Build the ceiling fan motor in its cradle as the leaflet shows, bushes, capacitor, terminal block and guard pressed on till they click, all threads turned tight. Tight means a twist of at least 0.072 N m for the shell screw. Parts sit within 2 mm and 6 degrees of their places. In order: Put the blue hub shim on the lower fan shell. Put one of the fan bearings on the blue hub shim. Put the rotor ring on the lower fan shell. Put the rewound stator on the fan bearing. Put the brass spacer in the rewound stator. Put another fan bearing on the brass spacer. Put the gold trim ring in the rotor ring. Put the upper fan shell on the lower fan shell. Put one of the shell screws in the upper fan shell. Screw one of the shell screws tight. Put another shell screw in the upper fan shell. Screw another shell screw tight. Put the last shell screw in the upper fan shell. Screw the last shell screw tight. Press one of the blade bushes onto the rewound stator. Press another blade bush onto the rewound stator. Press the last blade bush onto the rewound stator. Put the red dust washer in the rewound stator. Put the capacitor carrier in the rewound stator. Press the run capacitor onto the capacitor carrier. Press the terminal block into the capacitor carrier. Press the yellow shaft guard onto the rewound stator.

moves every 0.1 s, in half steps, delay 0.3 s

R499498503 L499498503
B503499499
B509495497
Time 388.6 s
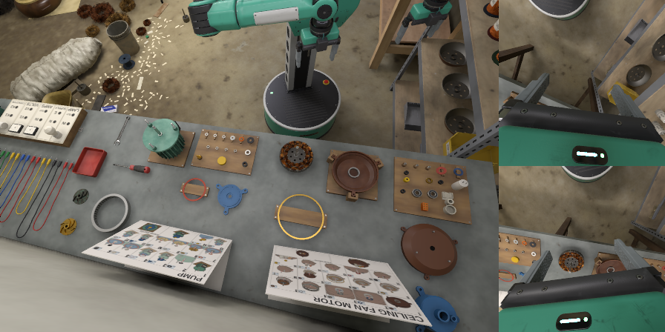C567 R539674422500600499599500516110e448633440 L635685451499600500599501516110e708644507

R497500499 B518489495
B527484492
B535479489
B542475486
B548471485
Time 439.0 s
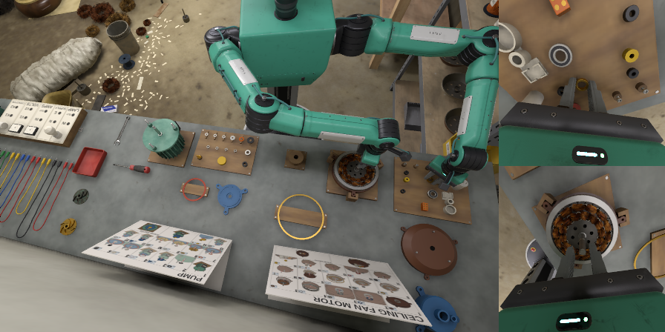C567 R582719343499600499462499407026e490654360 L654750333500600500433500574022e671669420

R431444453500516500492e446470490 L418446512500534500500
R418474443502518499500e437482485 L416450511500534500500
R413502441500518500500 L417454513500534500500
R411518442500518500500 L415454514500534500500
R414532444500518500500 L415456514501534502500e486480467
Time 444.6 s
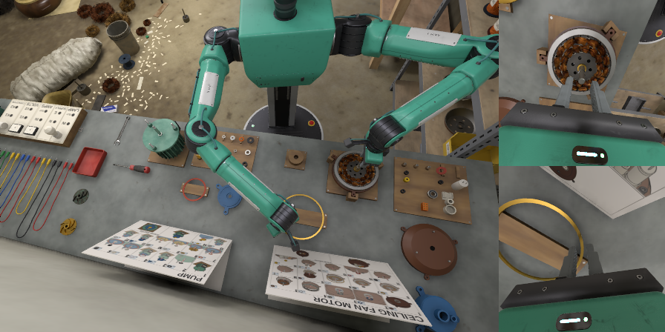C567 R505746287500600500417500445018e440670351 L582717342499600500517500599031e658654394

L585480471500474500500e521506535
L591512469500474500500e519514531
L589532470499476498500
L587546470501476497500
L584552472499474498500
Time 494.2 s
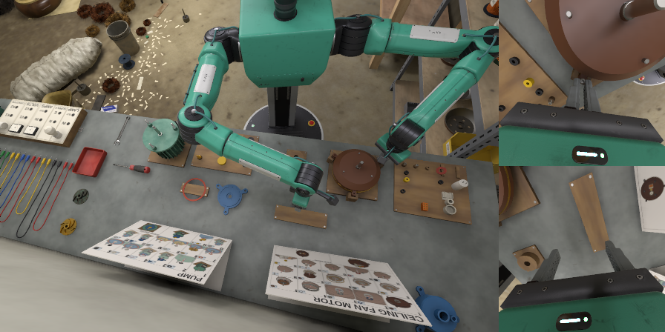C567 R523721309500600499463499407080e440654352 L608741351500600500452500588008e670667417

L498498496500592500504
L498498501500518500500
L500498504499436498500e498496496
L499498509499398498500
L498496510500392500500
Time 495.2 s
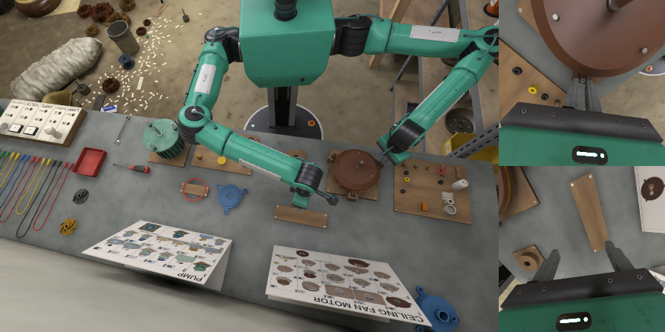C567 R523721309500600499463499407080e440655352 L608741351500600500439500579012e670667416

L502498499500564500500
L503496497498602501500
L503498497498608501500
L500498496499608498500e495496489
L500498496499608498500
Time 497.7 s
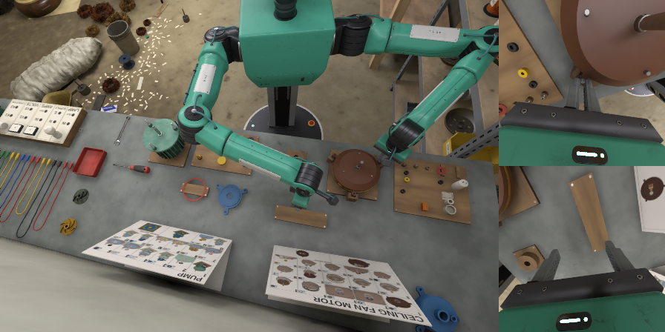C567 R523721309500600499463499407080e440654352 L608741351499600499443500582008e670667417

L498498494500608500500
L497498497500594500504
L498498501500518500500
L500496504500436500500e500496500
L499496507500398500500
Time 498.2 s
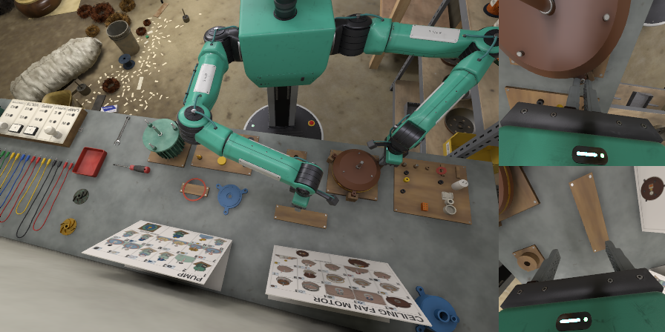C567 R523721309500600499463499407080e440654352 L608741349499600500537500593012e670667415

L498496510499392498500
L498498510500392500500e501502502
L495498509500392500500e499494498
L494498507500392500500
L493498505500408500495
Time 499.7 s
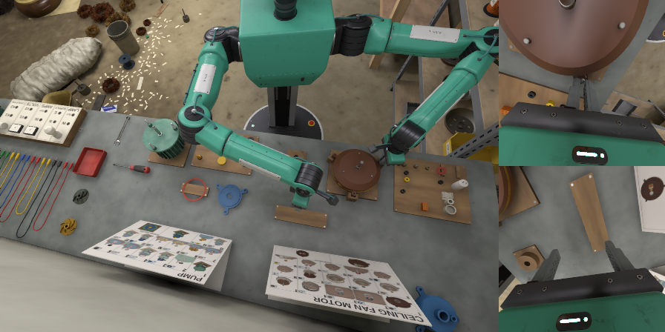C567 R523721309500600499463499407080e440654352 L608741350499600500521500598008e670667416

L499498509500398500500
L499498509500392500500
L497498508500392500500e500498500
L494498507500392500500
L494496507500392500500
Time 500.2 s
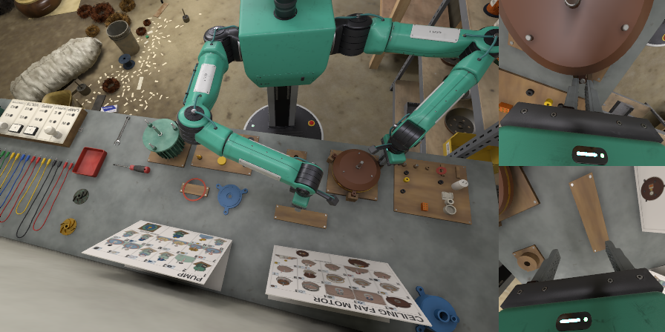C567 R523721309500600499463499407080e440654352 L608741350500600500476500597012e670667416

L494498507500406500495
L497498503500482500500e498496494
L502498499500564500500
L503498497500602500500
L502498495500608500497
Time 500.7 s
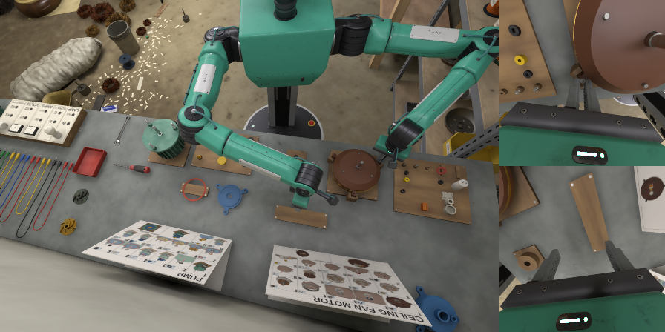C567 R523721309500600499463499407080e440654352 L607741351500600500416500555009e670667416

L500498496498608501500e498492494
L500498496498608501500
L498498494499608498500
L497498497499592498504
L498498501500518500500
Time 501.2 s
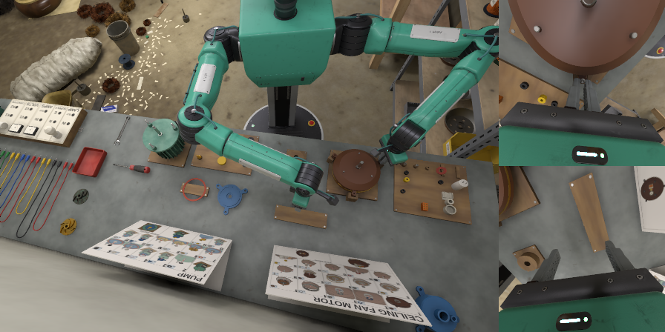C567 R523721309500600499463499407080e440654352 L608741350499600500501500600008e670666416

L500498504500436500500
L499496509500398500500e502498504
L498496510500398500500e501496502
L498496505500438500500e500498500
L499498503500478500500
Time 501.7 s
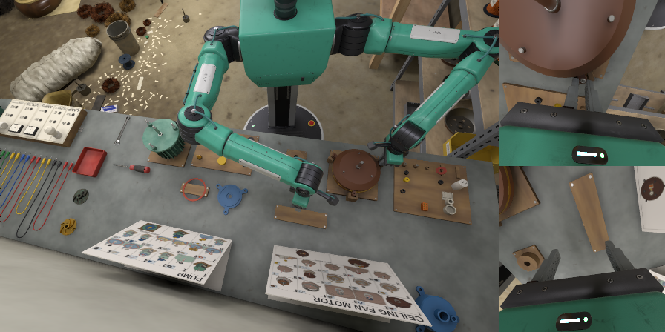C567 R523721309500600499463499407080e440654352 L608741350500600500506500600012e670667416

hold
hold
L496500506500456500500
L494500507500410500500
L494498507500392500500
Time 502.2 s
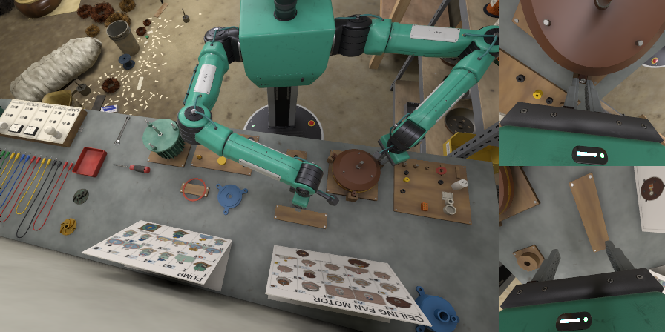C567 R523721309500600499463499407080e440654352 L608741350499600500468500595012e670666416

L494498507500406500495e498496496
L497498503500484500500
L501498497499566498500
L503498497499602498500
L500498496500608500497
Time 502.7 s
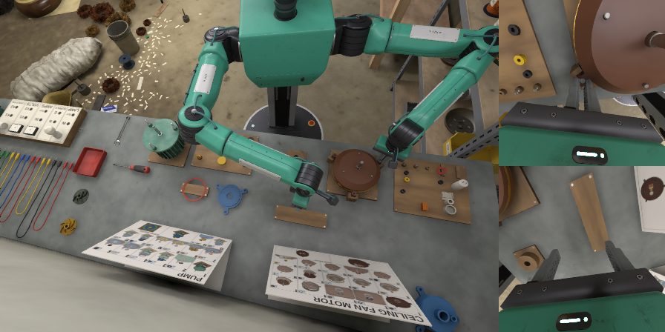C567 R523721309500600499463499407080e440654352 L607742351499600500417499555009e670667417

L500498496500608500500e497494493
L498496494498608501500
L498496494498608501500
L497496497500594500504
L496496502500518500500e497494493
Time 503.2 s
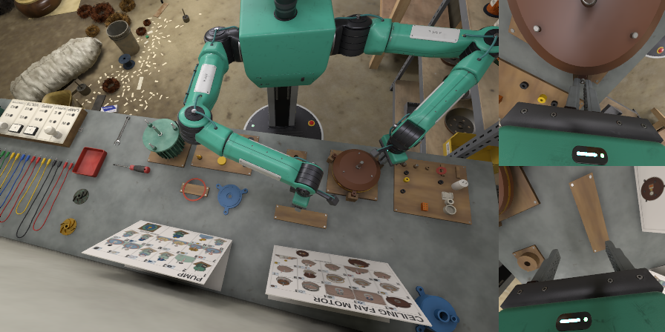C567 R523721309500600499463499407080e440654352 L608742350500600500501500600008e670667416

L498496505500436500500
L499498509500398500500
L499500509500392500500
L497498508500392500500e500498500
L495498509500390500500
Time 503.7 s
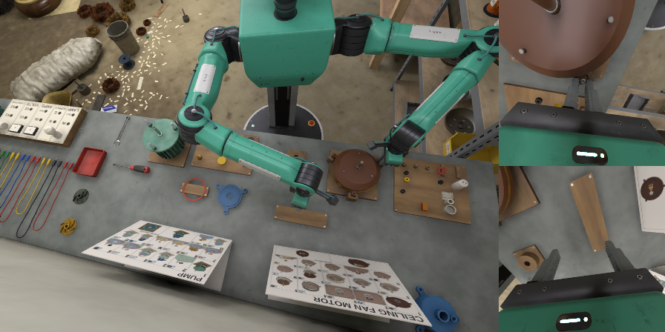C567 R523721309500600499463499407080e440654352 L608741350499600500496500600012e670667416

L494496507500390500500
L496498506500408500495
L499498503500484500500
L502498499500564500500e498494494
L503498497499602498500
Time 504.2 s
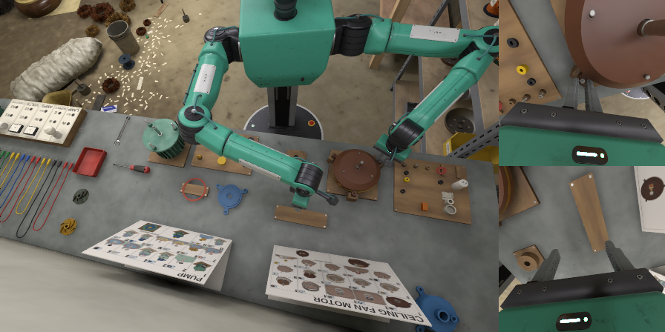C567 R523721309500600499463499407080e440654352 L607741351499600500418500558012e670667417

L501498497499608498497
L500498496500608500500
L498498496500608500500e496494491
L498498496500608500500
L497498497500592500504
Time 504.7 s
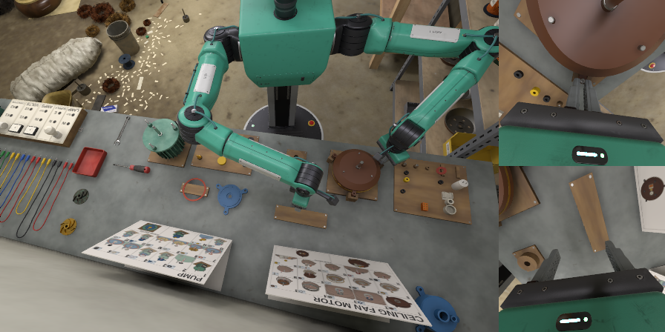C567 R523721309500600499463499407080e440654352 L608741350499600500481500598008e670667416

L498498501500518500500
L500498504500436500500
L499498509500398500500e497498499
L498498510500392500500e501496502
L497496508499392498500
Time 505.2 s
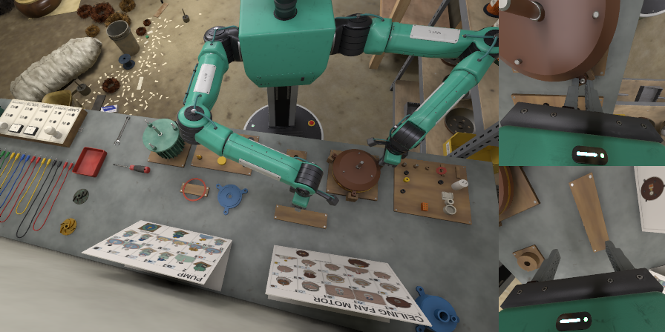C567 R523721309500600499463499407080e440654352 L608742349499600500516500599012e670667416

L497498508500392500500
L494498507500392500500
L493498505500408500495e498496494
L496498502500482500500
L502496499500564500500
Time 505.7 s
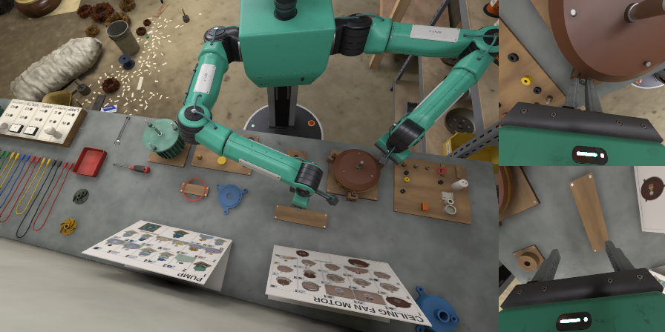C567 R523721309500600499463499407080e440654352 L608742351499600500424500565012e670667417

L503496497500602500500
L500496496497608499497e498496494
L500496496497608499500
L498496496500608500500
L498496494500610500500
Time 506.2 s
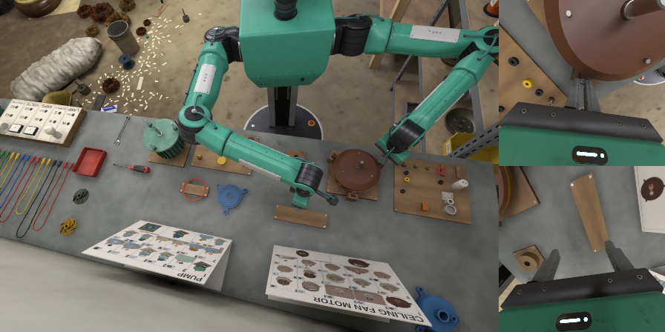C567 R523721309500600499463499407080e440654352 L608742351500600500461500592008e670667416

L497496497500594500504e496494491
L498496501500516500500
L498496505500436500500
L499498509500400500500
L499500509500400500500e501498502
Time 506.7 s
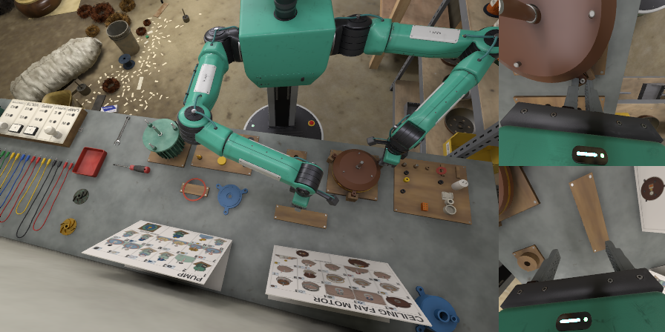C567 R523721309500600499463499407080e440654352 L608741349499600500533500594012e670666415

L498498505500436500500
hold
L499498503
hold
L499498503500492500500
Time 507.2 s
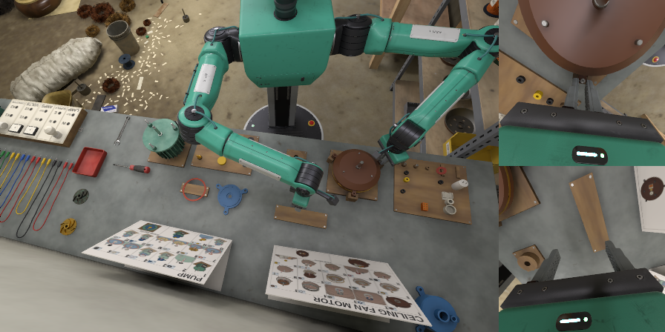C567 R523721309500600499463499407080e440654352 L608741350499600500468500595012e670666416

L497498503500454500500
L496498506500414500500
L494498507500396500500
L494498507500408500495e498498496
L497498503499482498500e497494493
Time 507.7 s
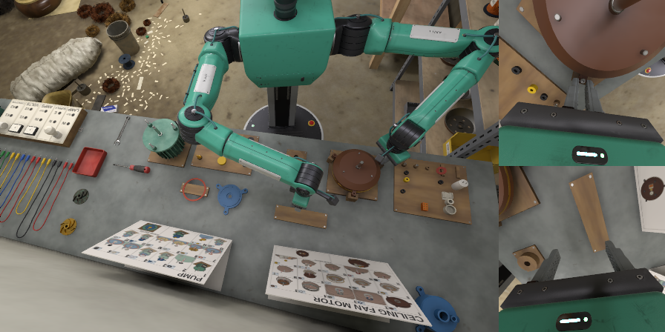C567 R523721309500600499463499407080e440654352 L608742351499600500439500579012e670667417

L502496499499564498500
L503498497500602500500
L503498497500608500497
L500496496500608500500e496494491
L500496496500608500500
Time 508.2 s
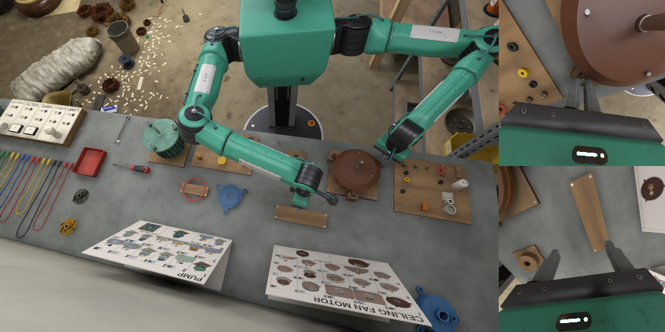C567 R523721309500600499463499407080e440654352 L608742351500600500443500582008e670667417

L498496494498608501500
L497496497497594499504
L498496501499518498500
L499498507500438500500e500496500
L499498507500400500500
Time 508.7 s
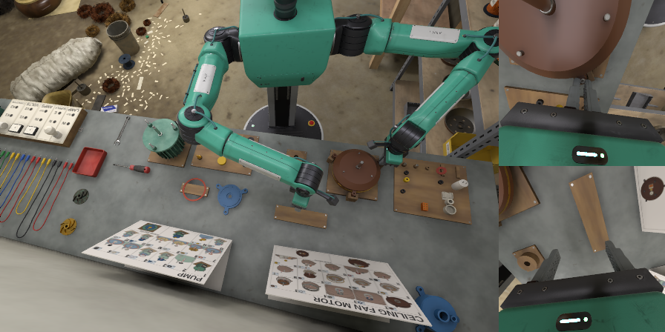C567 R523721309500600499463499407080e440654352 L608742349500600500536501593012e670667416

L499496507500390500500
L497498508500390500500
L495498509500392500500e499498498
L494498507500392500500e498494494
L493498505500406500495e498496494
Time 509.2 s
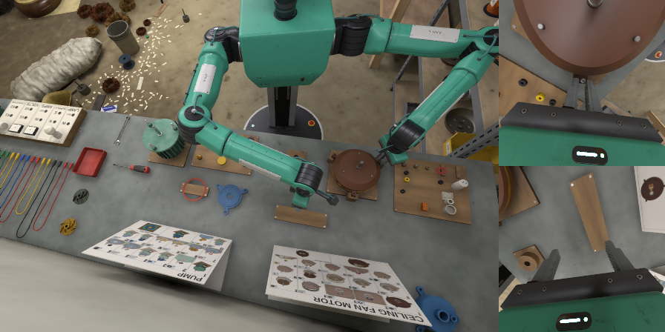C567 R523721309500600499463499407080e440654352 L608741350500600500466500594012e670667416

L497498503500482500500
L503498501500564500500
L504498498500602500500
L503498497500608500500
L500498496498608501497e498494494
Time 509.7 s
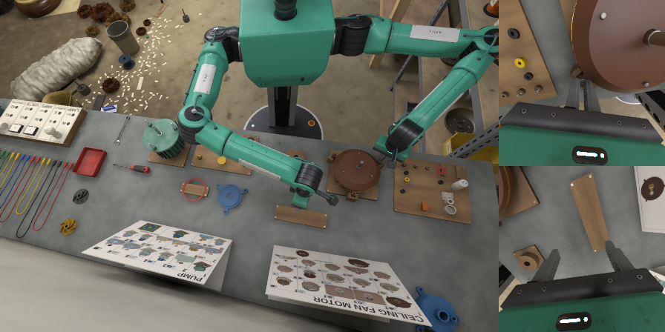C567 R523721309500600499463499407080e440654352 L607742351499600500428500569009e670667416

L500498496497608499500
L498496496499608498500
L498496496500594500504
L498496501500518500500
L500496506499436498500e499496498
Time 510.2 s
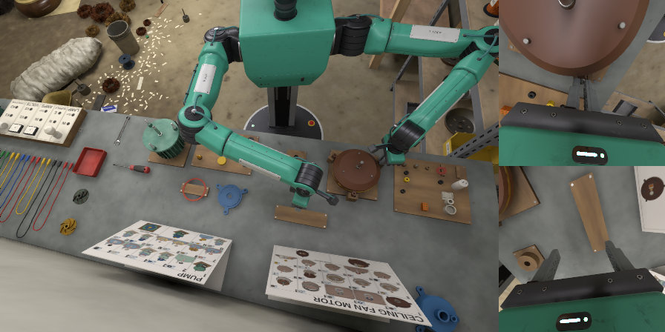C567 R523721309500600499463499407080e440654352 L608742350499600499511501599008e670666416

L499498509500398500500
L497498508500390500500
L497498508500392500500e500500500
L497498508500392500500
L494498507500392500500
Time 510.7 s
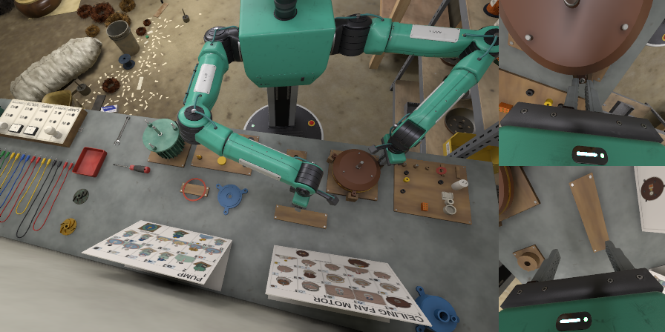C567 R523721309500600499463499407080e440654352 L608741350499600500486500599012e670667416

L493498505500406500495
L496498502500482500500e497494493
L502498499500564500500
L503498497500602500500
L503498497500608500497
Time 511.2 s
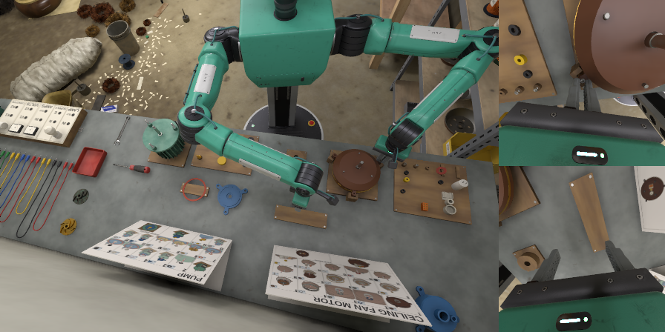C567 R523721309500600499463499407080e440654352 L607742351499600500417500555008e670667417

L500498496497608499500e498496494
L500498496497608499500
L498498494500608500500
L497498497500592500504
L498498501500518500500
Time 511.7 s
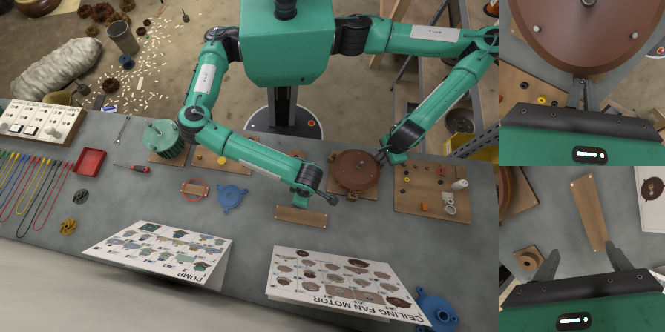C567 R523721309500600499463499407080e440654352 L608742350500600499501501600008e670666416

L500498506500438500500e500494500
L499496509500398500500
L497496508500398500500
L498500505500436500500
L499498503
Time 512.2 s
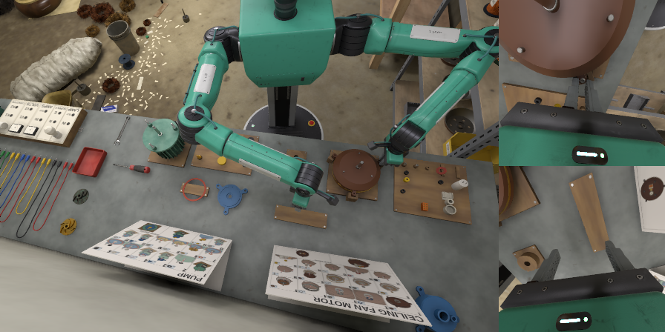C567 R523721309500600499463499407080e440654352 L608741350499600500496500600012e670666416

hold
hold
L497496503500460500500
L496498506500420500500
L494498507500406500500e498496496
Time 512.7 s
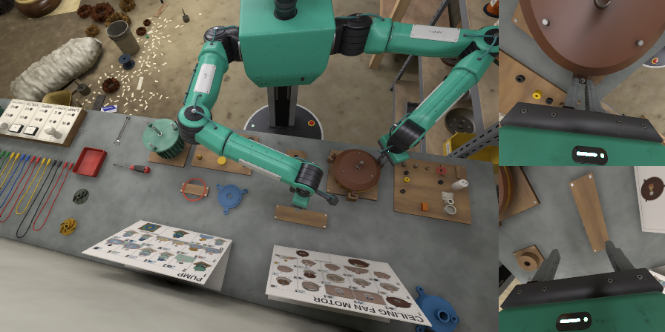C567 R523721309500600499463499407080e440654352 L608742351499600500468500595012e670667417

L493498505500418500495
L497498503500486500500
L502498499500556500500
L502498499499590498500
L501498497499596498497e497494493
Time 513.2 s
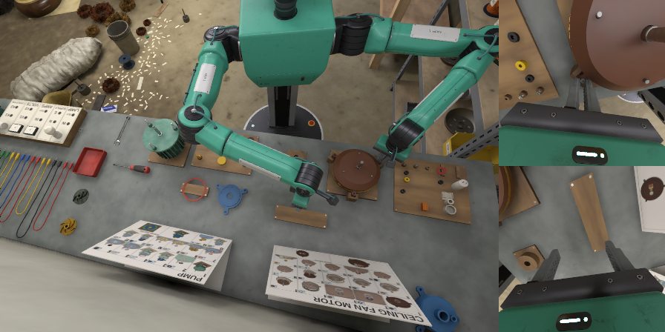C567 R523721309500600499463499407080e440654352 L607741351499600499421500562008e670667417

L501498497500596500500
L500498496500596500500
L498498496500594500500
L498498496499582498504
L498498501499516498500e496494491
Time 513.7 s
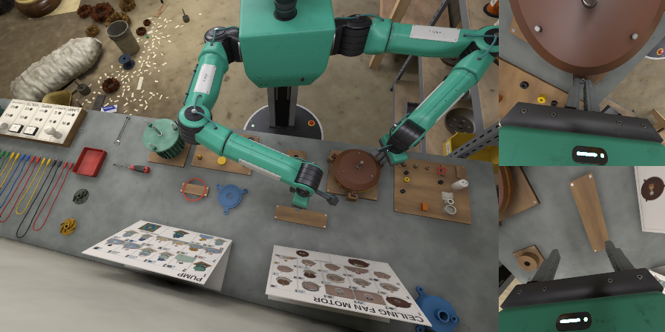C567 R523721309500600499463499407080e440654352 L608741350499600500498500600008e670667416

L498498505500444500500
L499496507500410500500
L499498509500404500500
L497498508500404500500e500498500
L494498507500404500500
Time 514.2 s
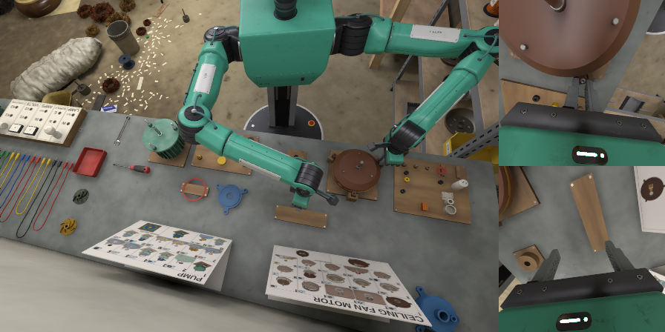C567 R523721309500600499463499407080e440654352 L608741350500600500493500600012e670667416

L494496507500404500500
L496498506500418500495
L499498503500484500500
L502498499500556500500e498494496
L501498497499590498500
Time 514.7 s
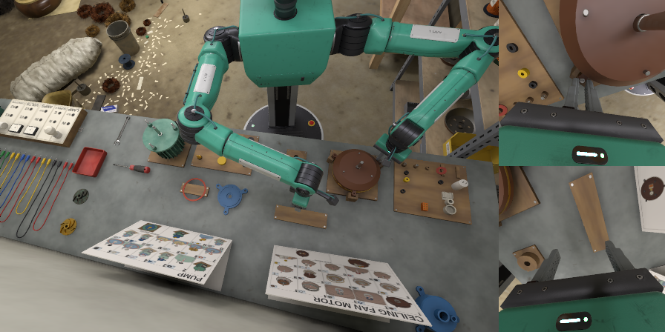C567 R523721309500600499463499407080e440654352 L607741351499600500419500559008e670667417

L501498497499596498497
L500498496500596500500
L498498496500596500500e496494491
L498498496498594501500
L497498497500582500505
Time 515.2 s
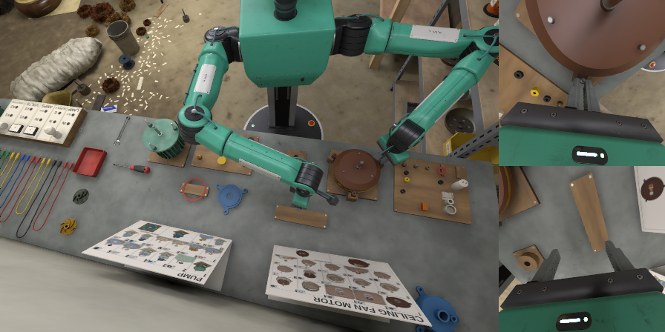C567 R523721309500600499463499407080e440654352 L608741350500600500480500598008e670667416

L498498501500516500500
L500498504500444500500
L499498509500410500500
L498498510500404500500e501496502
L497498508500404500500e499494498
